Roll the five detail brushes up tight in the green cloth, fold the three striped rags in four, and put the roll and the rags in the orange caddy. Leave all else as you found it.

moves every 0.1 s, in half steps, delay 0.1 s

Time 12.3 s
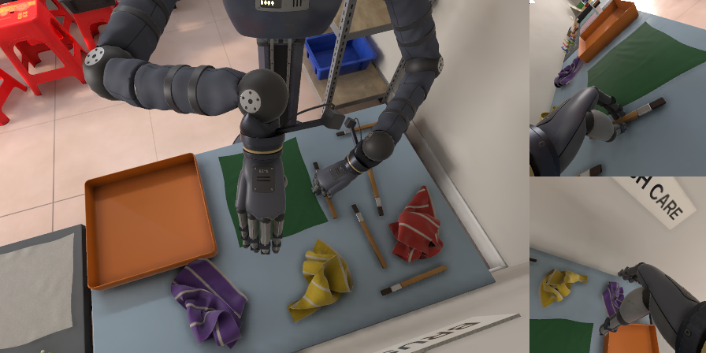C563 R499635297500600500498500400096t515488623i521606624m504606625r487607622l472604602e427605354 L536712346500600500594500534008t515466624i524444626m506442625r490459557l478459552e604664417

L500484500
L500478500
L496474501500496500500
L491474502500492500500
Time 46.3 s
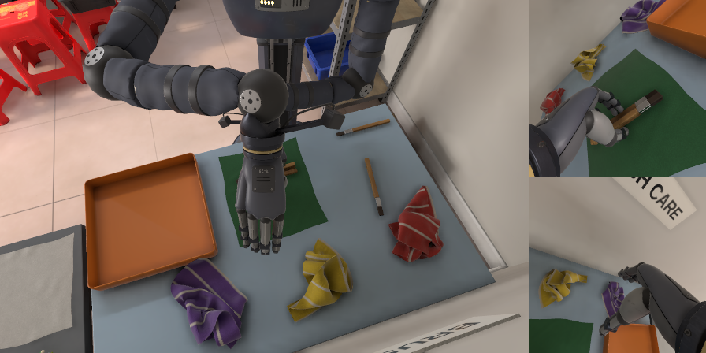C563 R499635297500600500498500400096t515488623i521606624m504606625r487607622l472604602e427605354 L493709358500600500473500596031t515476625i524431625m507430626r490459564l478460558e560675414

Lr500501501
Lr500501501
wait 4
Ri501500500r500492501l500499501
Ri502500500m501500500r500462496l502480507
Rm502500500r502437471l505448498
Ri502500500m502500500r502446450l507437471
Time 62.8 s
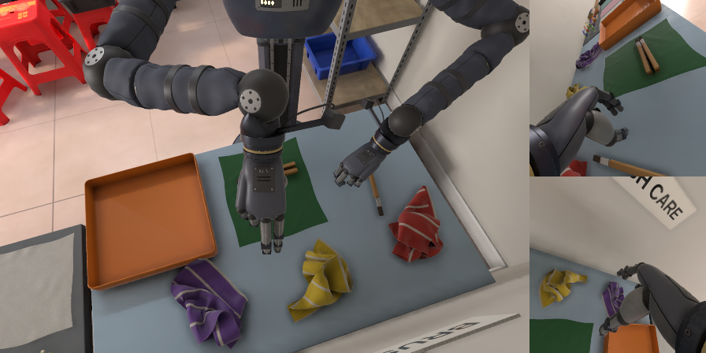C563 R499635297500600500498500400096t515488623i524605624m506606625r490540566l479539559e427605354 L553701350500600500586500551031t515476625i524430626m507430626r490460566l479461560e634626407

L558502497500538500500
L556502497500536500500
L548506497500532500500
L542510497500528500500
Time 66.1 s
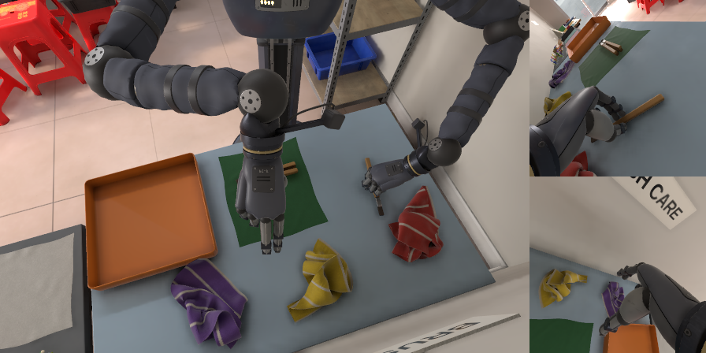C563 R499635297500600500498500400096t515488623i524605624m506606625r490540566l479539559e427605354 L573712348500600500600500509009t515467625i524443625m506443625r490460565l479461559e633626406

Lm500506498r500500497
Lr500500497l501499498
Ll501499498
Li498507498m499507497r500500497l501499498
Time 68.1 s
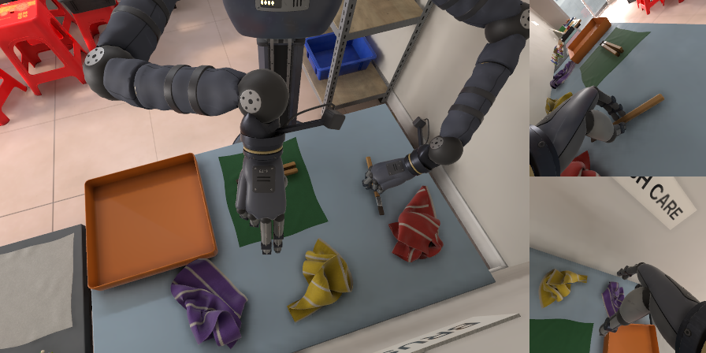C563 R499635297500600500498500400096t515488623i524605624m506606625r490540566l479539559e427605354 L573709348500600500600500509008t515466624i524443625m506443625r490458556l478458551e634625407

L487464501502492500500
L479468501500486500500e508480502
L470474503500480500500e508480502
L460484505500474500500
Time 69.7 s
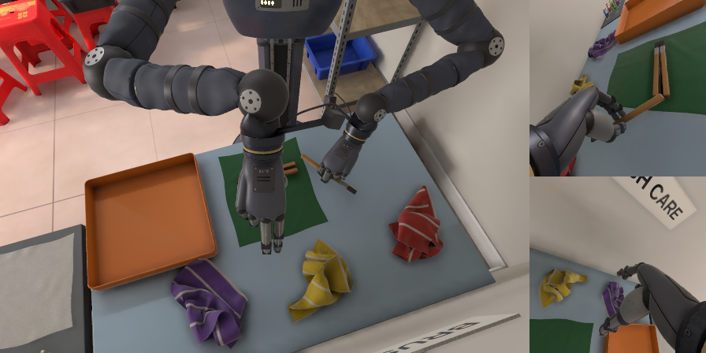C563 R499635297500600500498500400096t515488623i524605624m506606625r490540566l479539559e427605354 L536699352500600501560499580008t515466624i524443625m506443625r490458556l478458551e624642406

L445500506500464500500
L443500505500462500500e426562491
L443500505500462500500
L443500505500464500500
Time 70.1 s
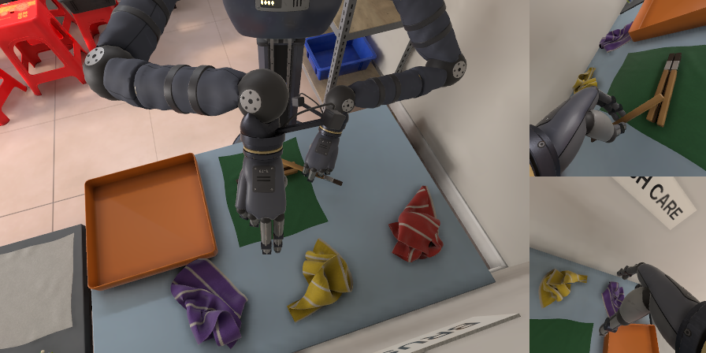C563 R499635297500600500498500400096t515488623i524605624m506606625r490540566l479539559e427605354 L524699353499600500535500594008t515466624i524443625m506443625r490458556l478458551e609656405

L445500506500464498500
L443498505500464498500t502488497r500499500
L443498507500464500500
L443498505500464500500
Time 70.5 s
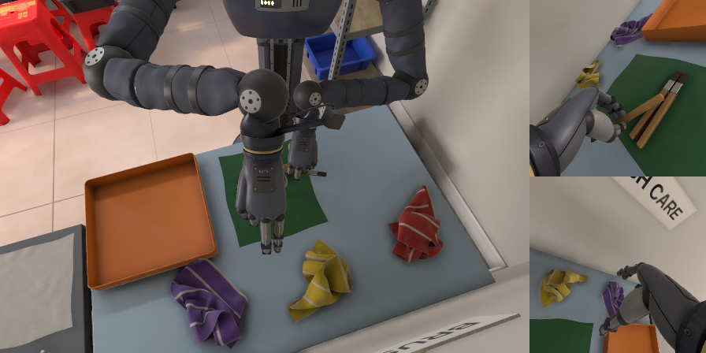C563 R499635297500600500498500400096t515488623i524605624m506606625r490540566l479539559e427605354 L512699354499600500507500600008t515466624i524443625m506443625r490458556l478458551e590667404

L445500506500464498500
L449502507500466498500e416514499
L455506506498472500500
L465510502498478500500
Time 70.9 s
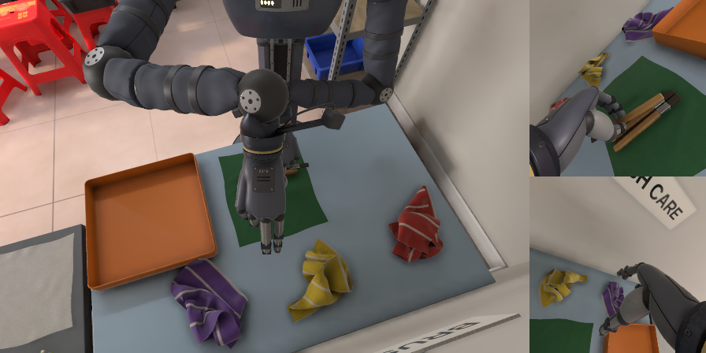C563 R499635297500600500498500400096t515488623i524605624m506606625r490540566l479539559e427605354 L500699356499600501481499598008t515466624i524443625m506443625r490457556l478458551e570672405

L475516502500484500500
L485518503500490500500
L493518503
L498514501500498500500
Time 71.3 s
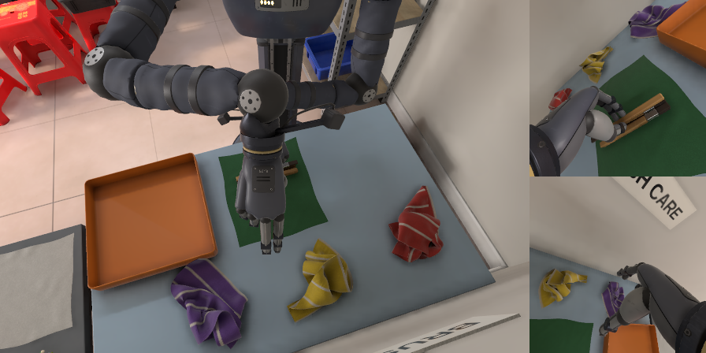C563 R499635297500600500498500400096t515488623i524605624m506606625r490540566l479539559e427605354 L494702356500600500468500595008t515467624i524443625m506443625r490457556l478458551e561673406

L500510500
hold
hold
hold
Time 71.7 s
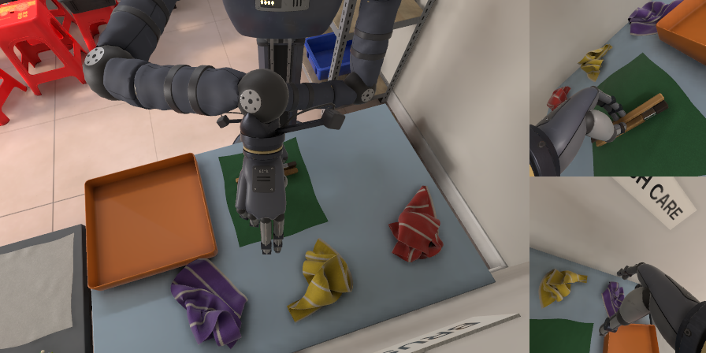C563 R499635297500600500498500400096t515488623i524605624m506606625r490540566l479539559e427605354 L494704356500600500467500594008t515467624i524443625m506443625r490457556l478458551e560674407

L502502499
L502504499500502500500
L500506500
L500506500500502500500
L500506500500504500500
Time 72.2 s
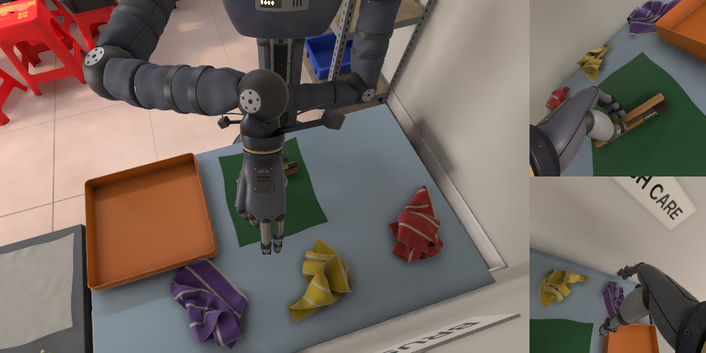C563 R499635297500600500498500400096t515488623i524605624m506606625r490540566l479539559e427605354 L494705356500600500468500595008t515467624i524443625m506443625r490457556l478458551e561674407

L500506500
L500504500
Lt501490497i498505498m500505498
Lt500497499i499502499m500502499
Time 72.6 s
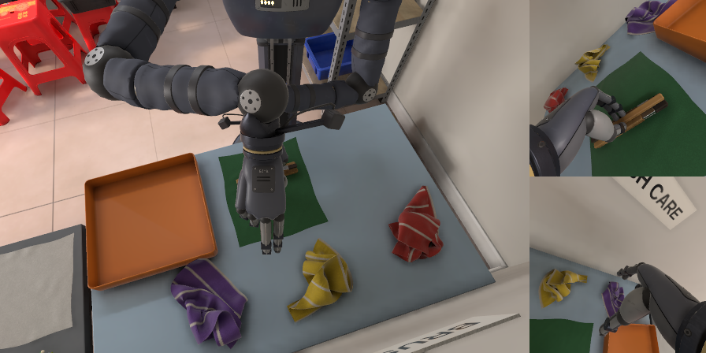C563 R499635297500600500498500400096t515488623i524605624m506606625r490540566l479539559e427605354 L494706356500600500470500595008t515467624i524443625m506443625r490457556l478458551e562674407

Lt500501500i500499500m500499500
Lt500502500i501498500m500498500
Lt500503500i501496500m500496500
Lt500504500i500496500m500495500
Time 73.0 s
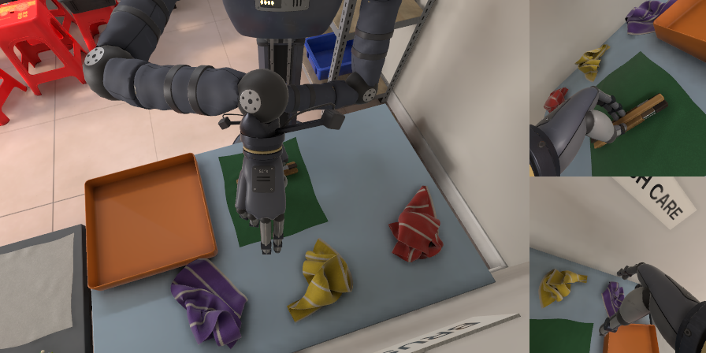C563 R499635297500600500498500400096t515488623i524605624m506606625r490540566l479539559e427605354 L494706356500600500469500595012t515469625i524441625m506441625r490457556l478458551e562674407

Lt500511500i500488500m500487500r500502504l501502503
Lt500511500i500487500m500487500r500501503l501503504
Li500489500r500502507l500501504
Lr500500504l501502503
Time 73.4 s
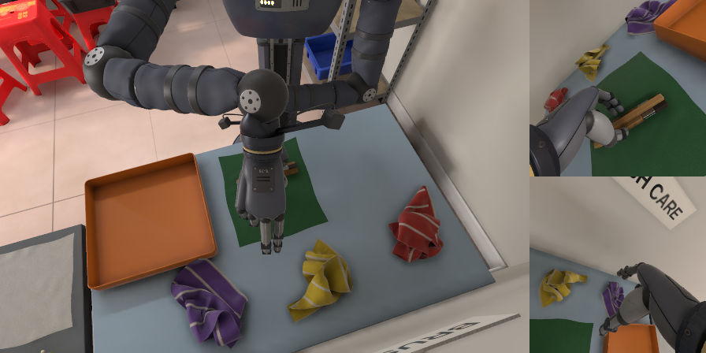C563 R499635297500600500498500400096t515488623i524605624m506606625r490540566l479539559e427605354 L494706356500600500469500595035t515479625i524429625m506428625r490458559l478460554e562674407

Lr500500504l501502503
Lm500499500r500500502l501501503
Lr500500502
Lr500500502
Ll500500501
Lr500501501l500500501
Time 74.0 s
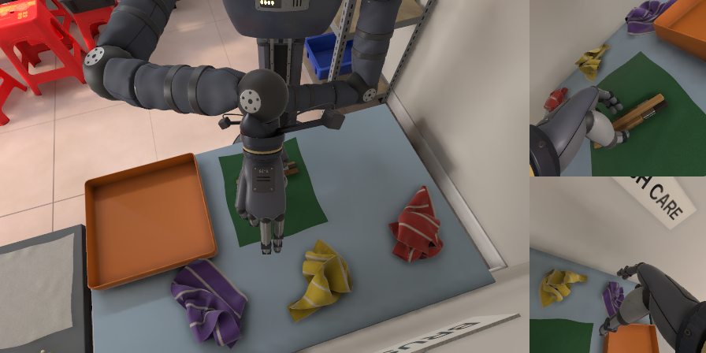C563 R499635297500600500498500400096t515488623i524605624m506606625r490540566l479539559e427605354 L494706356500600500469500595041t515481625i524426625m506425625r490459565l479461559e562674407

Lr500501501
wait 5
R495506505500498500500t500508501i500489501m500492500 L500498500
R488514509t500512501i500485501m500488500 L500494500
R476524517500496500500t500512501i500487500m500488500 L500486500
R466534525500492500500t500512500i500489500m500488500 L500480500
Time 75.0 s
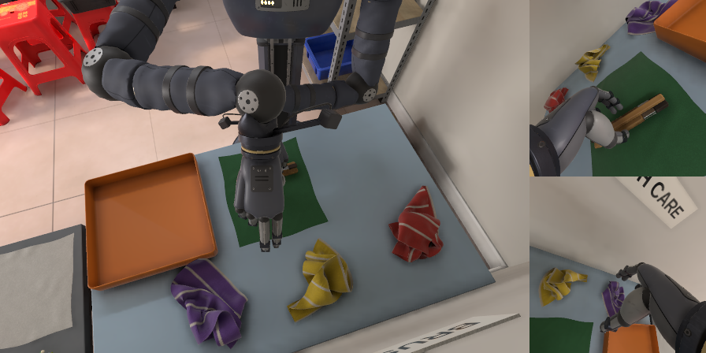C563 R498637298500600500499500400088t515495624i524595626m506600625r490540566l479539559e425606354 L494706356500600500469500595041t515481625i524426625m506425625r490460566l478461559e562674407

R453548534500490500500t500513500i500488500m500488500 L500476502
R443558540500488500500t500513500i500487500m500488500 L500472502500502500500
R438560545500488500500t500512500i500489500m500488500 L498470501500504500500e499496485
R437558549500488500500t500509500i500495500m500490500 L498474501500506500500
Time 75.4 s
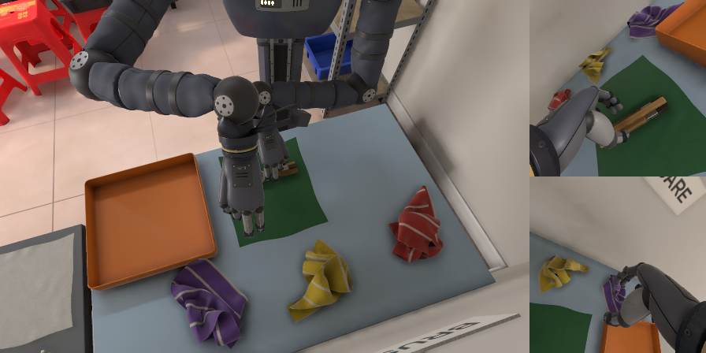C563 R488646305500600500506500400058t515510624i524580625m506585625r490540566l479539559e412612361 L494701356500600500470500595041t515481625i524426625m506425625r490460566l478461559e561673406

R436556553500488500500t500503500i500497500m500495500 L497480503500510500500
R434554555502490500500t500502500m500497500e424512563 L497484505500516500500
R434552555502490500500t500502500i500497500m500498500 L496490507500520500500
R434548557500492500500t501512498i499493499m500493498r500500498l500501498 L496494507500522500500
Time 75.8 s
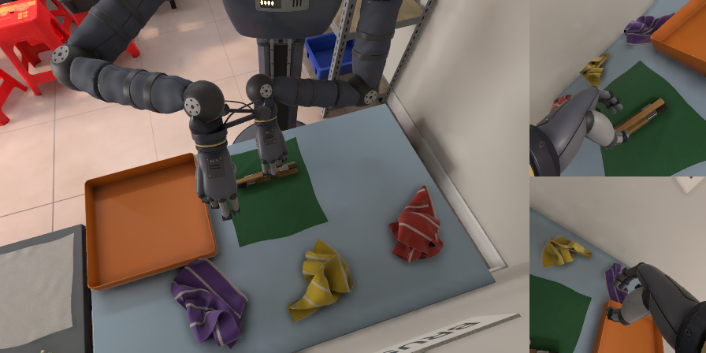C563 R474659316500600500515500401043t515517624i524575625m506576625r490540566l479539559e396617373 L493696357500600500478500597041t515481625i524426625m506425625r490460566l478461559e562673404

R434548557500492500500t500503500i500499500m500498500r500500499l500501500 L496496507500524500500
R432548556500492500500t500499500i500502500m500501500r500500501l500500501 L494496509500524500500
R432548556502492500500r500500501 L494496509500524500500
R433546558502492500500 L494496509500524500500
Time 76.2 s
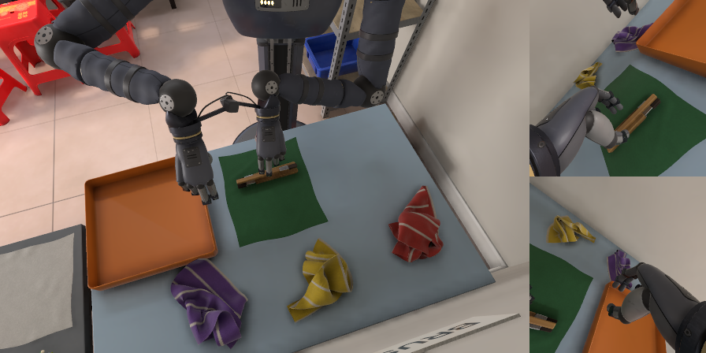C563 R459669328500600499521499402035t515522624i524572625m506572625r490540565l479539559e382618390 L492695358500600500495500600041t515481625i524426625m506425625r490460566l478461559e566672403

R434546557500492500500i500501500 L496496507500524500500
R436544553500492500500 L496496507500522500500
R446538547500494500500 L494496507500520500500e516492485
R457530537500496500500 L497498505500516500500
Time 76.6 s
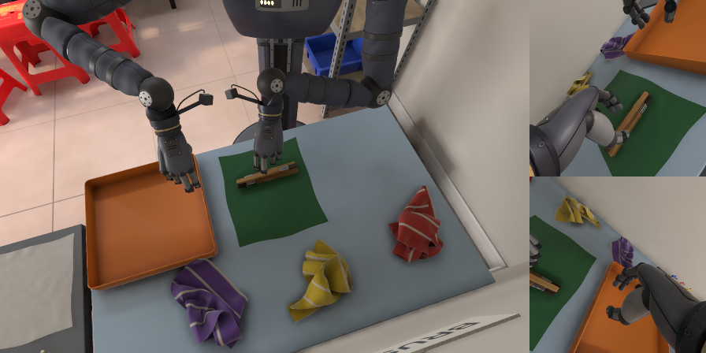C563 R445679341500600500527500404039t515520624i524574625m506574625r490540566l479539560e372614408 L491694360500600500513500599041t515481625i524426625m506425625r490460566l478461559e570671401

R469522526 L500498502502512500500
R480514516500498500500 L500498502502506500500
R490508508 L500500500500502500500
L500500500
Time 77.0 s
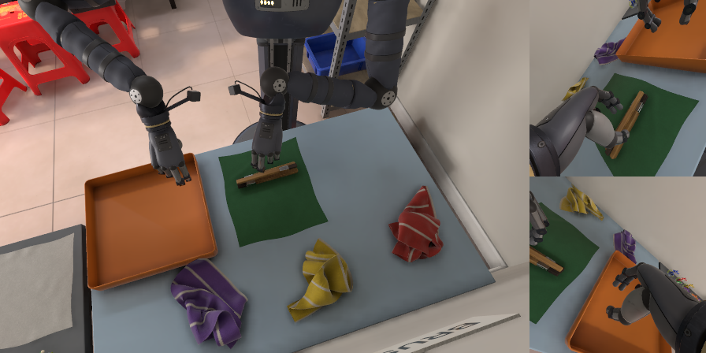C563 R438684347500600499529499404040t515520624i524574625m506574625r490540566l479539560e369610416 L491694361500600500522500598041t515481625i524426625m506425625r490460566l478461559e572670399

hold
hold
B498500504
B493500517
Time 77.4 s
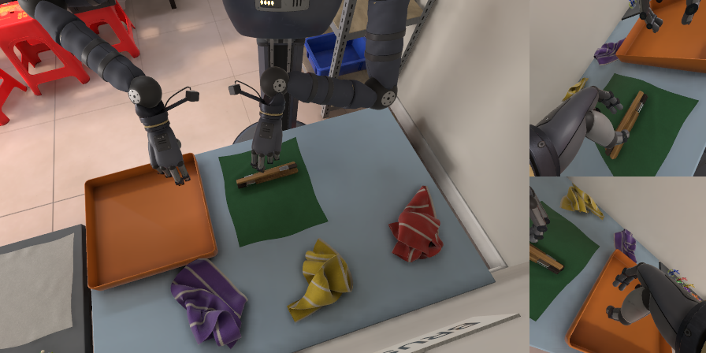C563 R437685347500600500530500404040t515520624i524574625m506574625r490540566l479539560e369609416 L491694361500600500522500598041t515481625i524426625m506425625r490460566l478461559e572670399

B486500535
R503498503 B480499551
R505496503 B476499561
R504498501500498500500 L503498503 B474498564
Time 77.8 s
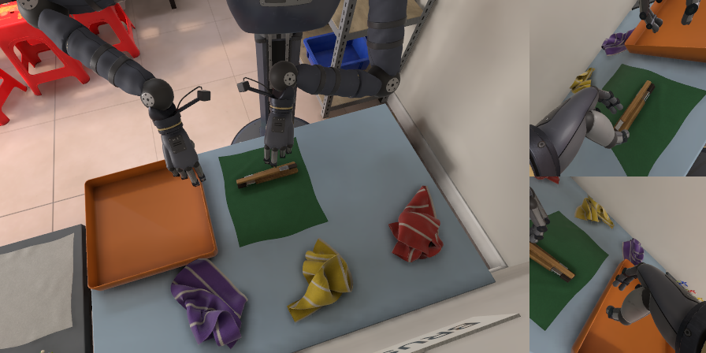C563 R449685347500600500540500409040t515520624i524574625m506574625r490540566l479539560e372610409 L501694367500600500510500599041t515481625i524426625m506425625r490460566l478461559e576670411

B475499561
B478499552
B484499538
R498500500 L499502498 B491500522
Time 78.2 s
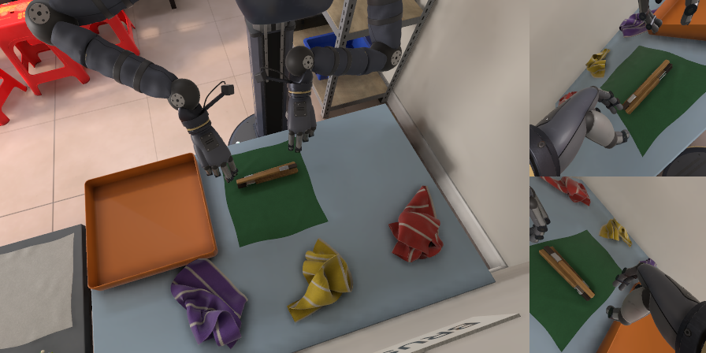C563 R467685349500600500556500417040t515520624i524574625m506574625r490540566l479539560e381610397 L514693378500600500493500600041t515481625i524426625m506425625r490460566l478461559e582670435

hold
R497502497502502500500
L499500498
hold
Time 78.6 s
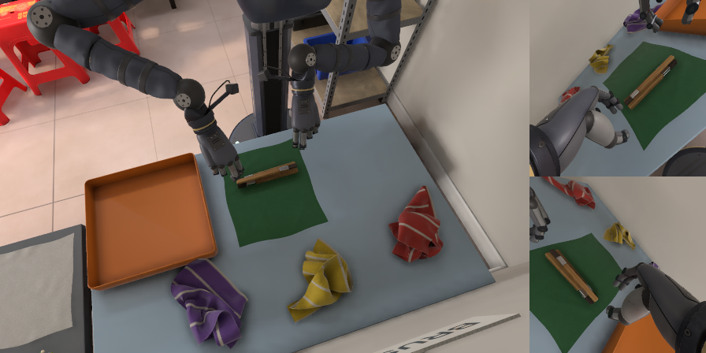C563 R469685349500600500557500418040t515520624i524574625m506574625r490540566l479539560e383610394 L516694379500600500491500600041t515481625i524426625m506425625r490460566l478461559e582670441

R501498502
hold
L500500500
hold
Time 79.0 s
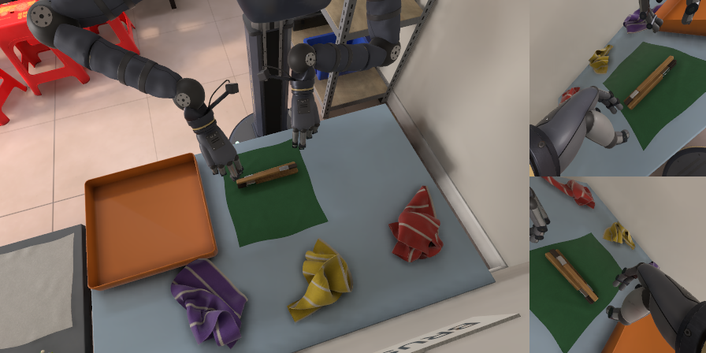C563 R469685349500600500557500418040t515520624i524574625m506574625r490540566l479539560e383609394 L516694379500600500491500600041t515481625i524426625m506425625r490460566l478461559e582670440

hold
hold
R501504506 L500502502
R499510514 L496504501
R496518526500502500500 L493508503500502500500
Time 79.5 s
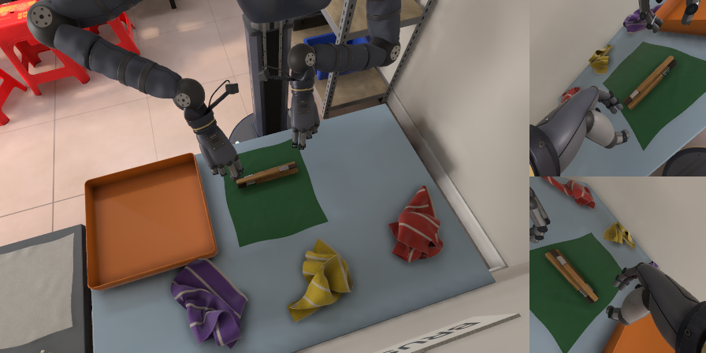C563 R469685350500600500557500418040t515520624i524574625m506574625r490540566l479539560e383610394 L516694379500600500491500600041t515481625i524426625m506425625r490460566l478461559e582670440

R493526537500504500500 L488512506500504500500
R493536548500504500500 L486516509500504500500
R492542554500504500500 L484520509500504500500
R494544552 L484522507500504500500
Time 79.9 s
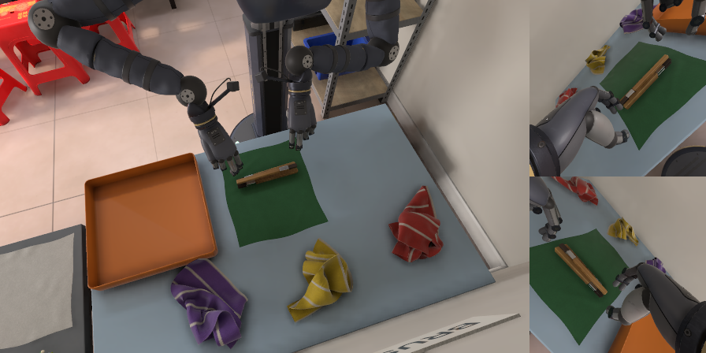C563 R468691357500600500556500417040t515520624i524574625m506574625r490540566l479539560e382611396 L514696380500600500493500600041t515481625i524426625m506425625r490460566l478461559e581670441

R494544544500502500500 L487524505500504500500
R495544532500502500500 L491528504
R497542520 L493530503
R500538510500502500500 L496530501
